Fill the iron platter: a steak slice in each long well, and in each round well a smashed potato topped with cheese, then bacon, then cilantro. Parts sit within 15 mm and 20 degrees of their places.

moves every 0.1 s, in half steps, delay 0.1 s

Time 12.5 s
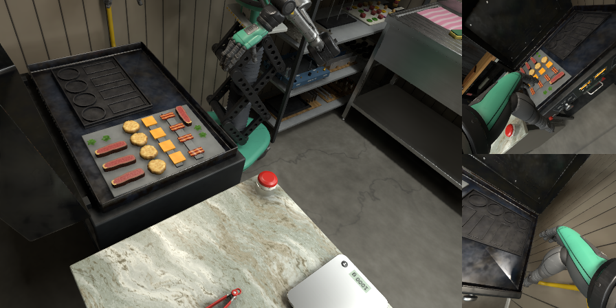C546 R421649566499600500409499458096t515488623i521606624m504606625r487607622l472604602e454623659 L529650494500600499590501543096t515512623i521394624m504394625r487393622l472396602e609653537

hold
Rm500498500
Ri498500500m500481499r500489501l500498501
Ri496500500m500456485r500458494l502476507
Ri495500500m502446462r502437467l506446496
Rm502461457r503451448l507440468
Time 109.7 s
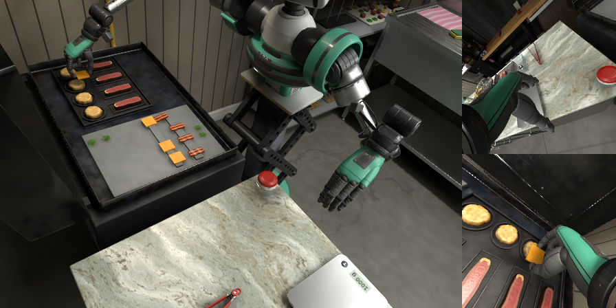C546 R386695519500600501418500443024t515518624i515572625m506543569r490541561l479540556e464628591 L593662379500600499576500565096t515512623i521394624m504394625r487393622l472396602e645677437

R424508556e487514470
R449510537
R476506518
hold
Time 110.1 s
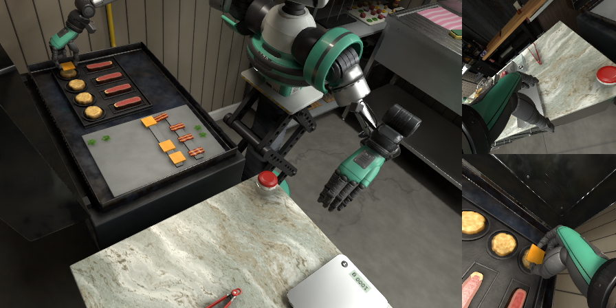C546 R372697529500600501418500442024t515518624i515572625m506543569r490541561l479540556e462630586 L593662379500600499576500565096t515512623i521394624m504394625r487393622l472396602e645677438

hold
hold
hold
hold
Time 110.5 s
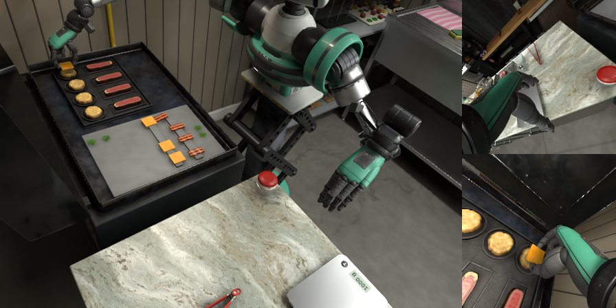C546 R372697529499600501418500442024t515518624i515572625m506543569r490541561l479540556e462630586 L593662379500600499576500565096t515512623i521394624m504394625r487393622l472396602e645677438

hold
R502510501
R501518503
R501524503
R500520500498498499500t500504500i501496500m500500499
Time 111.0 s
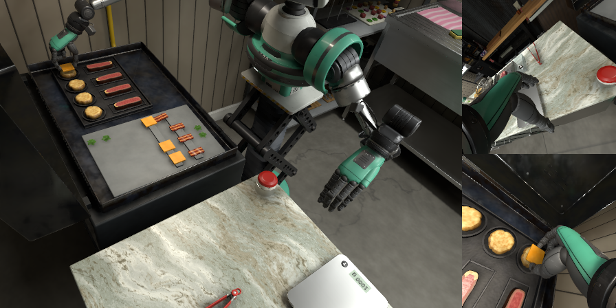C546 R372700530499600501418500442024t515518624i515572625m506543569r490541561l479540556e462631586 L593662379500600499576500565096t515512623i521394624m504394625r487393622l472396602e645677438

R500514500t500501500i500499500m500500499
R500506500t500499500i500501500m500500501
Rt500499500i500501500m500500501
Rt500498500i500502500
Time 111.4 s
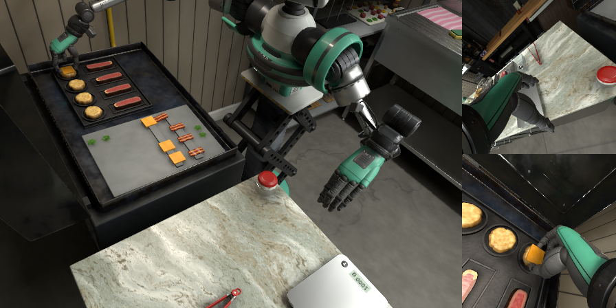C546 R372702530500600500419500442026t515517624i515573625m506543569r490541561l479540556e462632585 L593662379500600499576500565096t515512623i521394624m504394625r487393622l472396602e645677438

Rt500497500i500502500
Rt500495500i500506500m500500501r500500501l500500501
Rt500497500m500500503r500500502l500500502
Ri500504500m500500504r500499503l500499503
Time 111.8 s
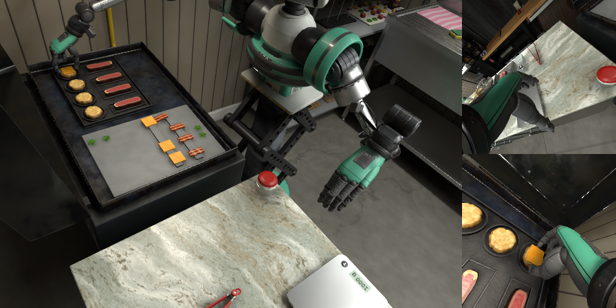C546 R372702530500600500419500442033t515513624i515578625m506543570r490541562l478540557e462632585 L593662379500600499576500565096t515512623i521394624m504394625r487393622l472396602e645677438

R503494499t500499500i500503500r500500502
R511474493m500500502r500500502
R525460480r500500502l501500501
R552464458i500501500
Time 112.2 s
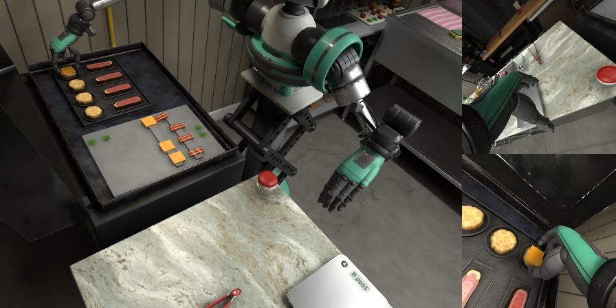C546 R375697528500600500419500442035t514512624i515581625m506543574r490540565l478539559e462631588 L593662379500600499576500565096t515512623i521394624m504394625r487393622l472396602e645677438

R577480438e509474524
R589492429
R590498427501500498500
R589502429
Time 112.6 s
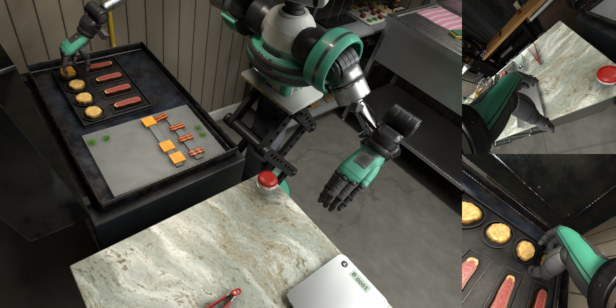C546 R391695515499600500419500442035t514512624i515582625m506543574r490540566l479539559e464627591 L593662379500600499576500565096t515512623i521394624m504394625r487393622l472396602e645677438

R587500428
R588498426
R590500427e491488479
R590502427e493484468
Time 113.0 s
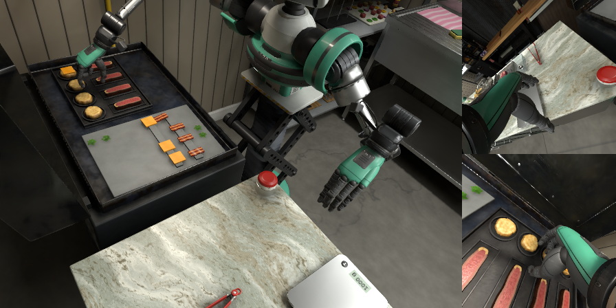C546 R408695500500600501419500442035t514512624i515582625m506543574r490540566l479539559e463625589 L593662379500600499576500565096t515512623i521394624m504394625r487393622l472396602e645677438

R589500429500502500500e489484464
R589500429e488488456
R589498429e488488449
R589500429e488488440
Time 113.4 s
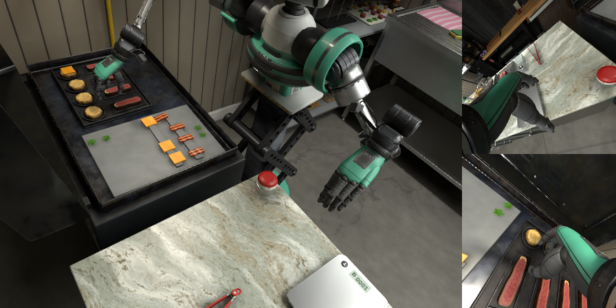C546 R426695486499600500418500443035t514512624i515582625m506543574r490540566l479539559e461622581 L593662379500600499576500565096t515512623i521394624m504394625r487393622l472396602e645677438

R590500427e488492436
R588500426e491490431
R587500428e494490425
R589500429e498490418
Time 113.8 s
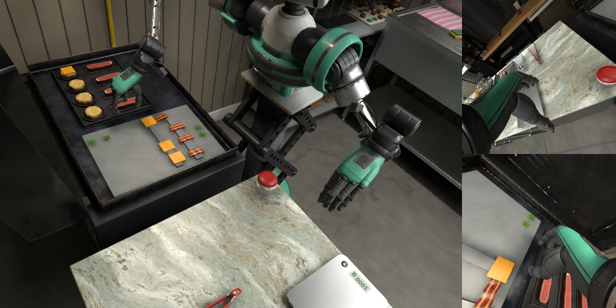C546 R444695471499600500418499443035t514512624i515582625m506543574r490540566l479539559e459620567 L593662379500600499576500565096t515512623i521394624m504394625r487393622l472396602e645677437

R589500429e503492414
R589500429e509494408
R589502429e515496409
R589502429
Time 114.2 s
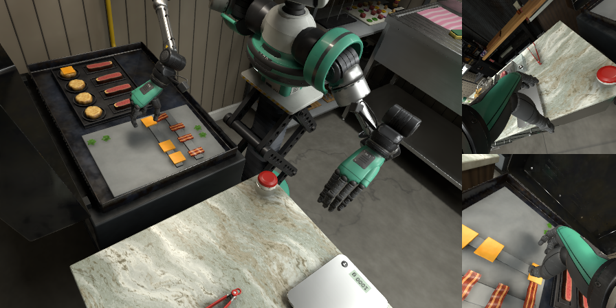C546 R462695457499600500418499443035t514512624i515582625m506543574r490540566l479539559e461619549 L593662379500600499576500565096t515512623i521394624m504394625r487393622l472396602e645677438

R583502432
R567514446
R547520462
R523514481
